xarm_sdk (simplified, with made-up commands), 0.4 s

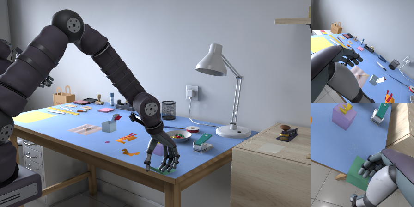R 569 -338 764, -25 5 -97, 95 -16 -26, 49, tips 15 8 139, 21 72 141, 4 71 140, -12 83 136, -27 94 121. L 524 238 1029, 69 -51 -51, -60 -80 0, 114, tips 15 24 137, 21 -109 141, 4 -109 141, -13 -110 136, -28 -111 118. Camera -330 -1110 1270, 74 63 -22, 65 -76 -1
right.set_servo_cartesian([568.6, -338.3, 763.6, -165.2, -0.2, 80.2])
right.set_gripper_position(365)
right.move_thumb(14.8, 7.5, 139.3)
right.move_index(20.7, 72.2, 140.5)
right.move_middle(4.1, 71.0, 140.3)
right.move_ring(-12.5, 83.0, 136.0)
right.move_little(-27.4, 94.5, 120.5)
left.set_servo_cartesian([523.9, 237.6, 1029.0, 179.8, -59.2, -36.6])
left.set_gripper_position(850)
left.move_thumb(15.0, 24.4, 137.4)
left.move_index(21.1, -109.3, 140.6)
left.move_middle(4.0, -109.3, 140.5)
left.move_ring(-12.6, -110.0, 135.9)
left.move_little(-28.0, -111.1, 118.1)

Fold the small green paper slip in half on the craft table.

right.set_servo_cartesian([574.6, -339.3, 758.5, -180.0, -0.3, 83.4])
right.set_gripper_position(367)
right.move_thumb(14.7, 7.3, 139.3)
right.move_index(20.6, 72.7, 140.5)
right.move_middle(4.1, 71.2, 140.4)
right.move_ring(-12.5, 83.1, 136.0)
right.move_little(-27.4, 94.1, 120.5)
left.set_servo_cartesian([523.7, 237.6, 1029.2, 179.9, -59.2, -36.6])
